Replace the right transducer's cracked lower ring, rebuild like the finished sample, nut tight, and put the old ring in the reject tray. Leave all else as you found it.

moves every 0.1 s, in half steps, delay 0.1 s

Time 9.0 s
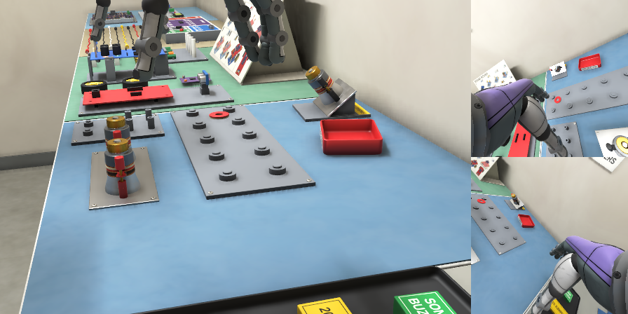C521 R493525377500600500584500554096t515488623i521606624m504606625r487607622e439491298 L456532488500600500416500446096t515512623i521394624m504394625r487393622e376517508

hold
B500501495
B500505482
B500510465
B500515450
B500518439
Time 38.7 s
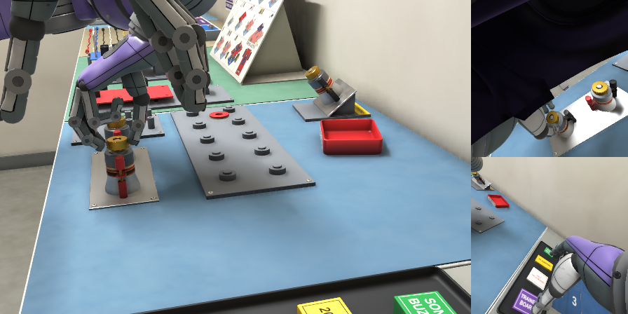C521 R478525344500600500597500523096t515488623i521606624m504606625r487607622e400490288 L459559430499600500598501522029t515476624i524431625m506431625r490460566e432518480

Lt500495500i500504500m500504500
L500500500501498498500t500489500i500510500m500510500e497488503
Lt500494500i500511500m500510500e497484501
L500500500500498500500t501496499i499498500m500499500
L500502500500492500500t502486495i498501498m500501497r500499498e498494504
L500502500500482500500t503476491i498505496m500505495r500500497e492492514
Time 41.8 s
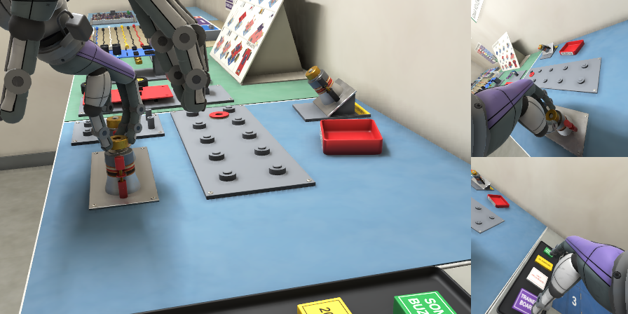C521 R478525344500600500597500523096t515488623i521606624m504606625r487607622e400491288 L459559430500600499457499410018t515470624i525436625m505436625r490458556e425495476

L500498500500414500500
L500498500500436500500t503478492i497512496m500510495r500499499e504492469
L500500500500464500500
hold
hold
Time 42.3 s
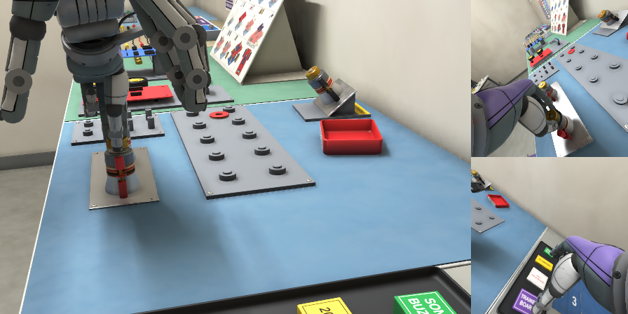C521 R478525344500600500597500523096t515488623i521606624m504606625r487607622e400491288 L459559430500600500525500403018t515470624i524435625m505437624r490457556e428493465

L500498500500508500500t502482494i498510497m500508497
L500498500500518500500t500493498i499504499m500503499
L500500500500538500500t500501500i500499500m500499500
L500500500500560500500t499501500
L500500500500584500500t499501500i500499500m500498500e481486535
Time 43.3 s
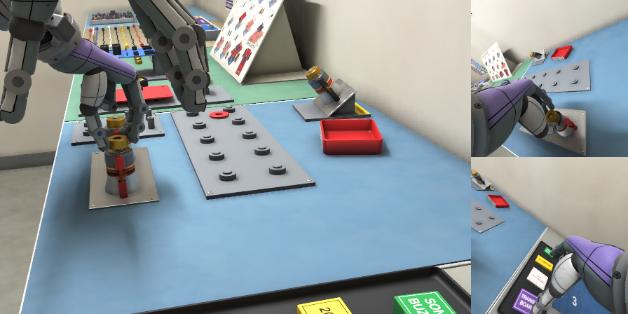C521 R478525344500600500597500523096t515488623i521606624m504606625r487607622e400491288 L459559430500600500428500430026t515474624i523431625m505433624r490457555e421492482

L501500503498610499500
L499500502500610500500t500501500r500501501
L500502500500606500500i500499500m501500500r500501505
L500502500499602502500t500501500m501499500r500503506
L502500501499600502500t500501500r500502506
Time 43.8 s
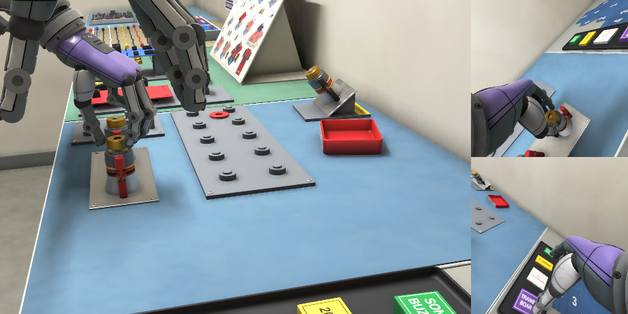C521 R478525344500600500597500523096t515488623i521606624m504606625r487607622e400491288 L459559430500600501403500525027t515475624i523433625m505432624r490458557e407507507

L502500501497594501500i500499500r500501504e488534517
L502500501497592501500r500500503
L502502501500598500500r500500502
L502502501500602500500m500499500r500500502
L500500500500606500500
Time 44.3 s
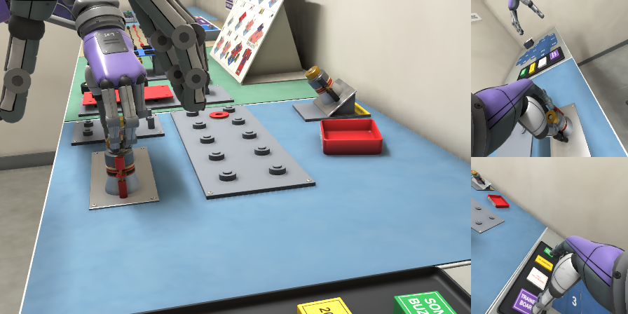C521 R478525344500600500597500523096t515488623i521606624m504606625r487607622e400490288 L459559430500600500461500592029t515475624i523431625m506431625r490460564e406518511

L501500498500610500500m500499500
L501500498500610500500m500500501e570518432
L501502498500612500500
L500500500503612499500e565500415
L500500500503608499500e552484418
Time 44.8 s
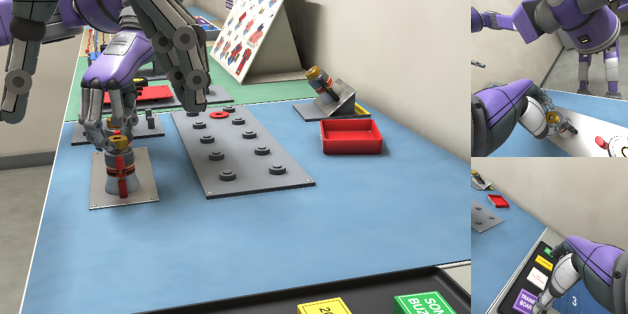C521 R478525344500600500597500523096t515488623i521606624m504606625r487607622e400491288 L459559430500600499556501583029t515475624i523431625m506431625r490460566e423525496

L500500500503588499500e537474433
L500500500503560499500e521470455
L500500500503530499500
hold
hold
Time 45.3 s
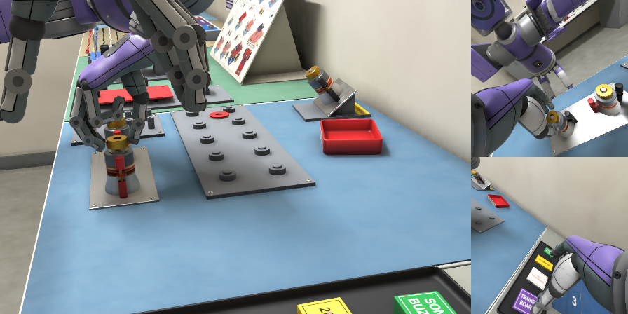C521 R478525344500600500597500523096t515488623i521606624m504606625r487607622e400491288 L459559430500600499596500529030t515476624i523431625m506431626r490460566e431521482

Lm500502500e497488501
Lt500494500i500506500m500507500
L499500502500498500500t500489500i500511500m500511500e497486503
L500500500500496500500t500495500m500506499e497484501
L500500500500492500500t500498499i500500499m500501499
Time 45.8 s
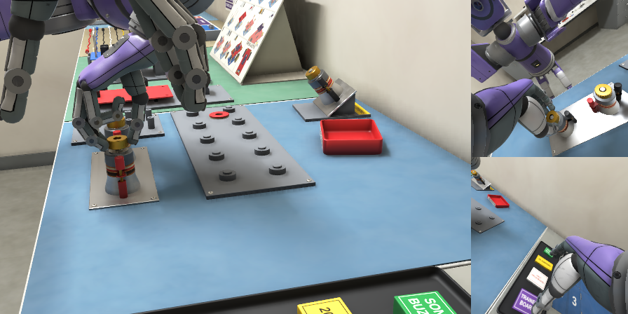C521 R478525344500600500597500523096t515488623i521606624m504606625r487607622e400491288 L459559430500600500596500529022t515474625i524436625m506437626r490460566e431518482

L500502500500484500500t502489497i499504498m500505497r500500499
L500502500500464500500t502478493i498508497m500509496r500500497
L499500502500442500500t503472491i498512497m500512495
L499500502500418500500t504474491i498512496r500500497
L499500502500398500500t505474491m499512495r500500497
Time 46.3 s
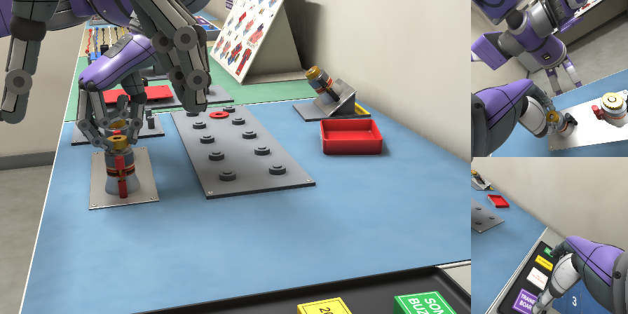C521 R478525344500600500597500523096t515488623i521606624m504606625r487607622e400491288 L459559430500600500585500553019t513472624i524437625m506438625r490460563e428518487

L499498502500388500500t506474491e434490583
L497498501498386499500r500500497
L497500501498388499500e424472565
L497500501497390501500t507474491i498512496r500499497
L496498500497396501500e442452529
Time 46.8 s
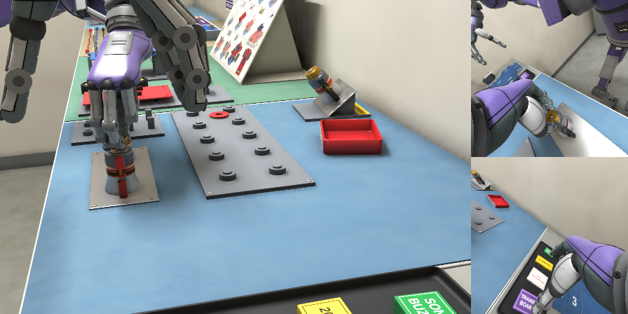C521 R478525344500600500597500523096t515488623i521606624m504606625r487607622e400491288 L459559430500600501502499600018t513471624i524437625m506438625r490460559e411515506

L496498498498406499500
L496500498500412500500r500499499
L494500498500416500500e487466494
L494500498500418500500e509500493
L496500498500410500500e532512481
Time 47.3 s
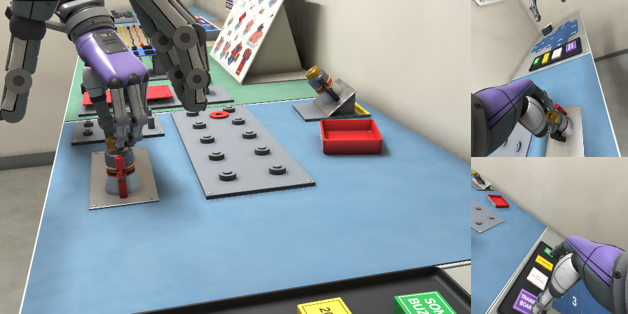C521 R478525344500600500597500523096t515488623i521606624m504606625r487607622e400491288 L459559430500600500425500566018t513471624i524437625m506438625r490458556e401503509

L497500497500400500500
L497500497501392498500e563482440
L497500497503388499500
L498500495500386500500t507476491i498514495r500499499
L500500496502390501500e561472402
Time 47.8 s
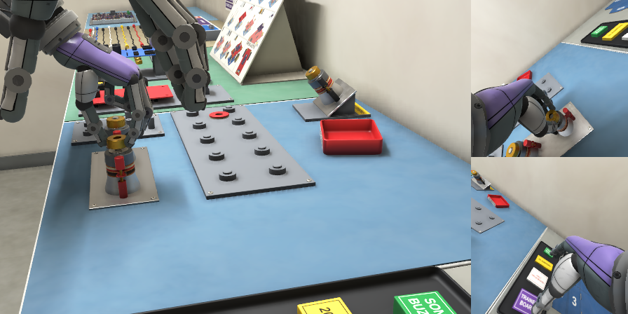C521 R478525345500600500597500523096t515488623i521606624m504606625r487607622e400491288 L459559430499600499402499479018t514471624i524436625m506438625r490458556e414501498

L500500496502390501500e551472402
L500500496502388501500e540476406
L500500496503388499500e529476412
L502498496503388499500e523486425
L502498496502402501500e514488443
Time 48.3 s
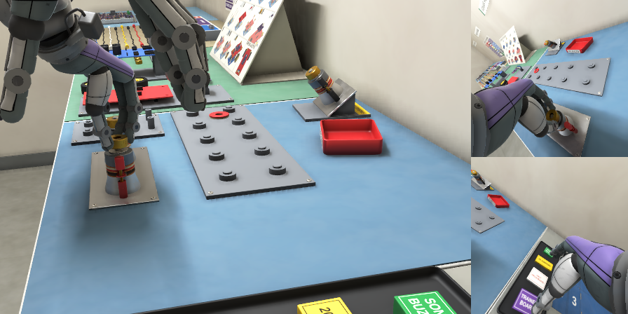C521 R478525344500600500597500523096t515488623i521606624m504606625r487607622e400491288 L458559430500600499468499405018t516471624i524436625m506439625r490457555e426494474

L503500499500426500500e507490457
L503500499500454500500
L503498499500480500500
Lt503476492i497515495m500511496
hold
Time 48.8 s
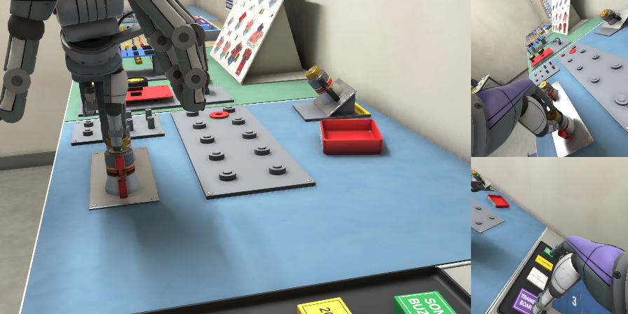C521 R478525344500600500597500523096t515488623i521606624m504606625r487607622e400491288 L458559430500600500525500403018t516471624i524436625m506439625r490457555e428493465

Lt503477492m500510496
L503500499500504500500t502489497i499507498m500505498
L503500499500512500500t501500500i501500500m500500499
L503500499500530500500t500501500i500499500m500499500
L503500499500550500500t500501500i500499500m500499500e487486514
L503500499501572498500t500502500i500498500m500498500
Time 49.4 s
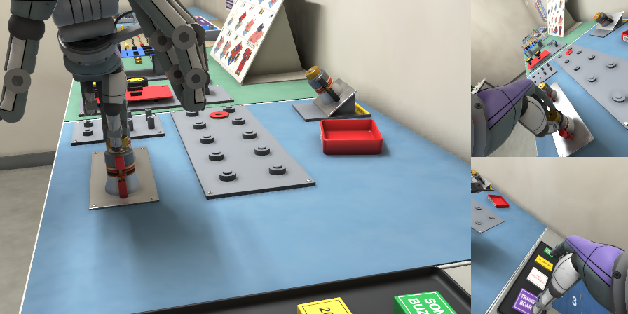C521 R478525344500600500597500523096t515488623i521606624m504606625r487607622e400491288 L459559430499600500515500401022t516473624i524434626m506437625r490457555e428493466

L503500499501592498500t500503500i500497500m500497500
L500498500500602500500t499503500i500496500m500494500r500502504e472492560
L500498500500604500500i500498500m500494499r500501505
L500500500500604500500m500497500r500501505e470530590
L498502499499602502500r500501506e474564602
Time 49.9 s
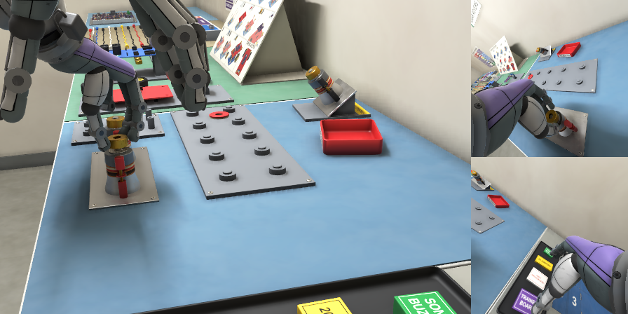C521 R478525344500600500597500523096t515488623i521606624m504606625r487607622e400491288 L459559430500600500437500422030t516476624i524430626m506430625r490458559e421490479

L499500502499602502500m500501500r500501505
L501500503498604499500r500501504
L499500502498602499500
L500500500500604500500e445544568
L500502500500600500500
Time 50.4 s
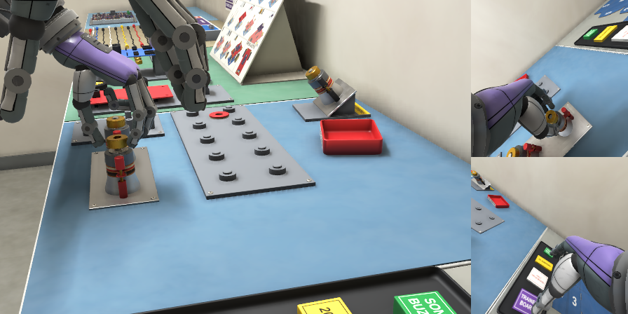C521 R478525344500600500597500523096t515488623i521606624m504606625r487607622e400491288 L459559430500600500400500507031t516476624i524430626m506430625r490460566e410505504

L502500501497596501500
L502500501497594501500
L502500501499590502500e505526504
L502500501500590500500
L503500499500598500500e540530478
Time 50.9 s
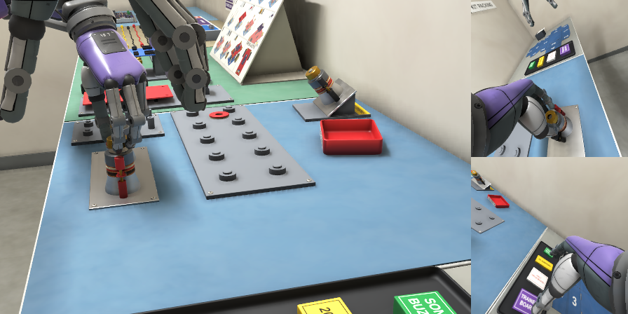C521 R478525344500600500597500523096t515488623i521606624m504606625r487607622e400491288 L459559430500600501443499582031t516476624i524430626m506430625r490460566e404515511

L500502500500602500500
L500500500500604500500
L500500500500604500500e565518441
L501500498500606500500
L501500498500600500500e560498426
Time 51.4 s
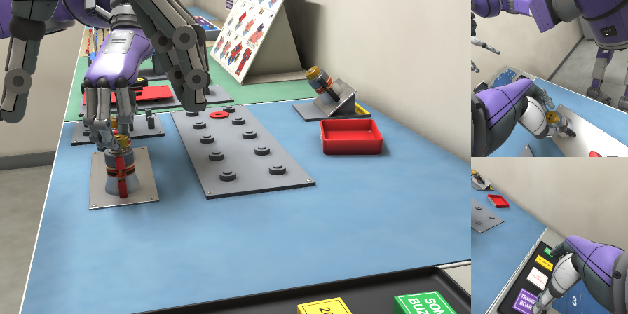C521 R478525344500600500597500523096t515488623i521606624m504606625r487607622e400491288 L459559430500600500534500594031t516476624i524430626m506430625r490460566e418523501

L500500500502584501500
L500500500503560499500
L500502500503530499500
L500500500503510499500
hold
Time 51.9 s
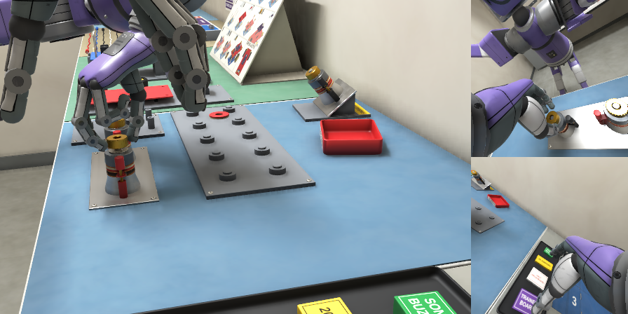C521 R478525344500600500597500523096t515488623i521606624m504606625r487607622e400491288 L459559430500600499584501555031t516476624i524430626m506430625r490460566e429523487

hold
Lt499497500i499504500m501503500
L500502500500498500500t499491500i499510500m501509500
Lt500495500i500505500m500503500
L500500500500498500500t501494498i500501499m500500499r500500499
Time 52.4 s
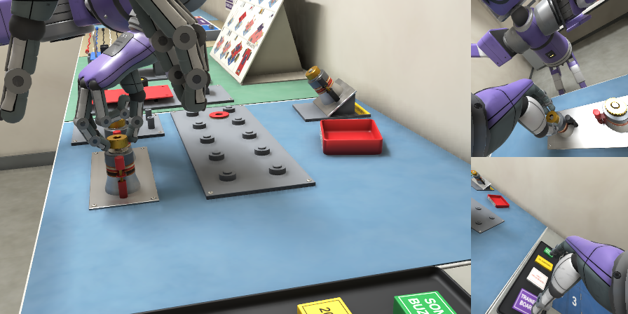C521 R478525344500600500597500523096t515488623i521606624m504606625r487607622e400491288 L459559430500600500584500555022t515474625i524436626m507436625r490460566e429523487

L500500500500492500500t502485495i499504497m499503497r500500497
L500500500500484500500t503476491i498509496m499508496
L498500499500464500500i498510497r500500497
L496498498500442500500t503477492i499512496m500509497r500500497e470494544
L496498498500420500500i499512497
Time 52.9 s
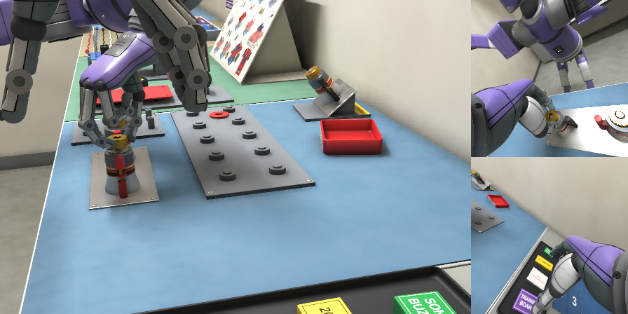C521 R478525344500600500597500523096t515488623i521606624m504606625r487607622e400491288 L459559430500600500571500570019t514471623i523436625m506437623r490460562e427523490

L498498499500404500500r500500497
L498498499498396499500i498510497e433484569
L498500499498394499500r500499497
L498500499498394499500
L498498499498396499500e443462537
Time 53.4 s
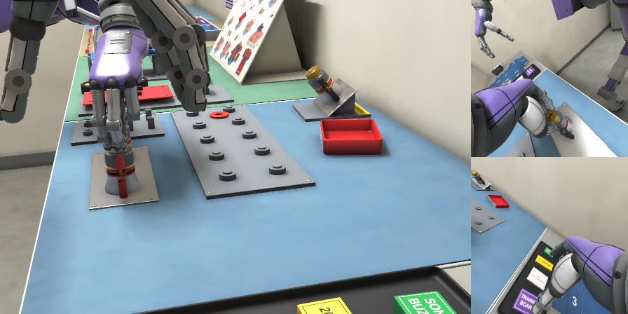C521 R478525344500600500597500523096t515488623i521606624m504606625r487607622e400491288 L459559430500600501489499599019t513471623i524437625m506437624r490459558e412520506

L498498499498402499500t506477493r500499499
L498500499498406499500
L498500499498406499500
L497500497500406500500t503478492i498512496r500499499e514472482
L499500497500402500500
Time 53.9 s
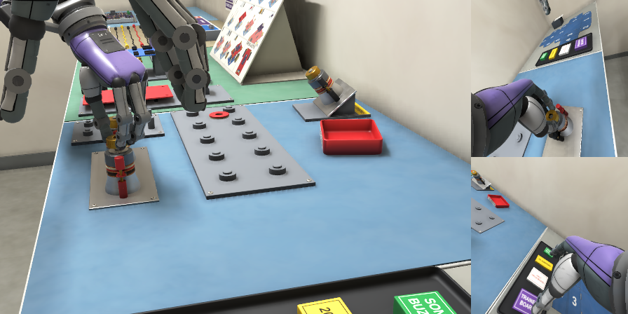C521 R478525344500600500597500523096t515488623i521606624m504606625r487607622e400491288 L459559430500600500416499554019t516470624i524436625m506437624r490458556e403510511

L499500497500400500500
L499498497500396500500
L499498497501394498500e560454417
L501500498501392498500
L501500498502396501500e552466405
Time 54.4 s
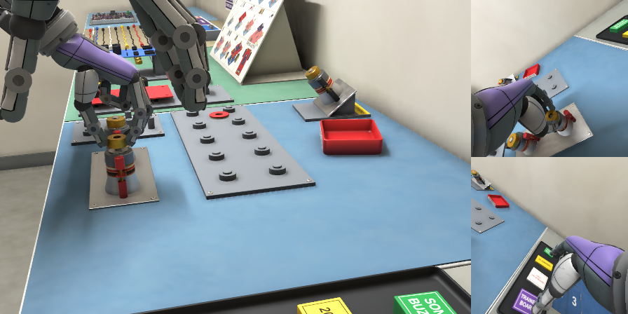C521 R478525344500600500597500523096t515488623i521606624m504606625r487607622e400491288 L459559430500600499407499463019t516470624i524436625m506436624r490457556e415501496

L501500498502396501500e542468407
L501498498503396499500
L500498500502394501500e531494426
L500500500502396501500t501479493m500509496e523494436
L500500500502406501500e513488445
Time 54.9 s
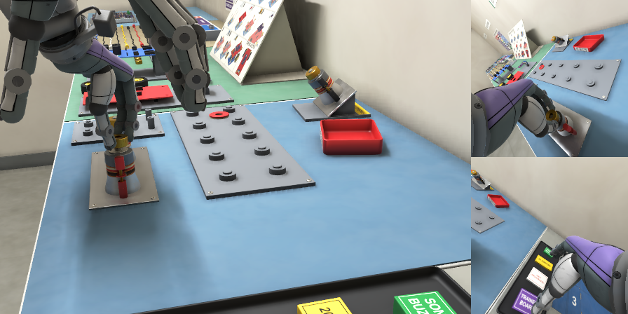C521 R478525344500600500597500523096t515488623i521606624m504606625r487607622e400490288 L459559430500600499478499402019t516470624i524436625m506436624r490457556e426495474

L498498499502426501500e503482458
L500498500500454500500
L500498500500478500500
Lt500482494i498511497m500507497
L500500500t499486496i498509498m500505498
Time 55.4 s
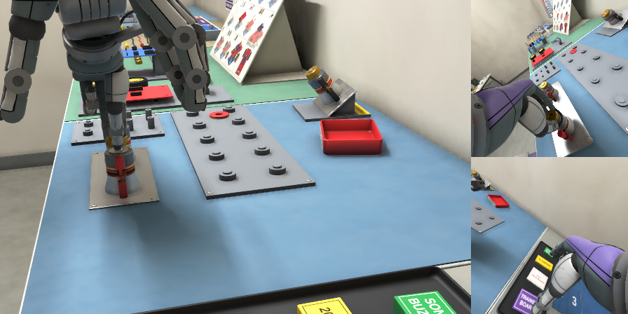C521 R478525344500600500597500523096t515488623i521606624m504606625r487607622e400491288 L459558430500600500527500404019t516470624i524436625m506437624r490457556e428493465

hold
L500492500i499509497m500506498
L500476500
L506462502500504500500
L517460507500512500500
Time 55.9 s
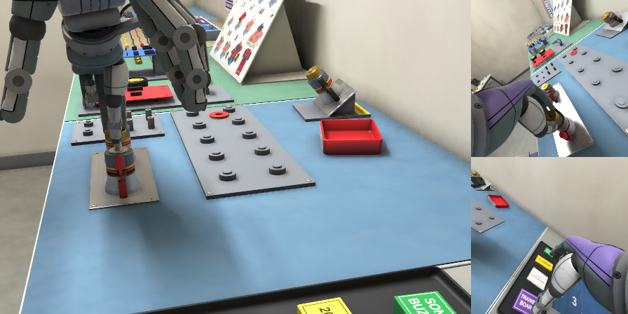C521 R478525344500600500597500523096t515488623i521606624m504606625r487607622e400491288 L459555430500600500526500403020t514471624i524436625m506436624r490457556e427492465

L529472513500530500500
L537494516500556500500t502482495i498509497m500507497e491496522
L544510519500576500500t503480494i498510497m500509497e487498536
L551520522499582497500t503478492i498512496m500510496e487506546
L557524524499584497500e487514555
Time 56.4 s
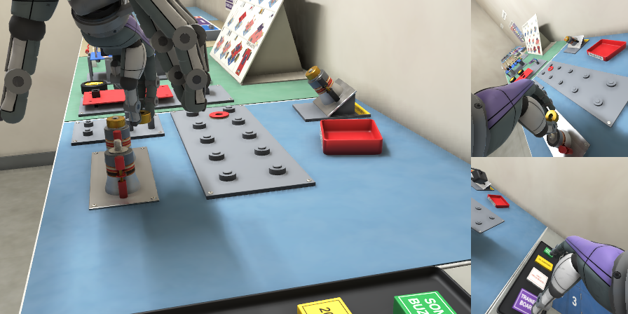C521 R478525344500600500597500523096t515488623i521606624m504606625r487607622e400491288 L468552434499600500480500402019t514471624i524436625m507436624r490457556e425490469

L559526525500582500500e486520559
L560526523500584500500e488540569
L560526523498584499500e487556577
L553524523499576497500
L543520521499566497500
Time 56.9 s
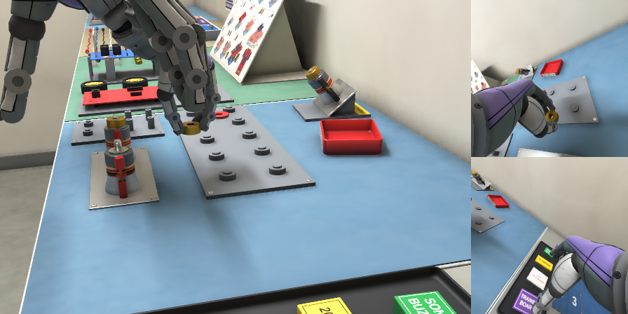C521 R478525344500600500597500523096t515488623i521606624m504606625r487607622e400491288 L484559440499600500418499443019t514471624i524436625m507436624r490457556e422498486

L533520514499554497500
L526522511498542499500
L518532508498526499500
L511548505t503482494i498510497m499508496e504522506
L506552501500502500500t502486496i498508498m499506497
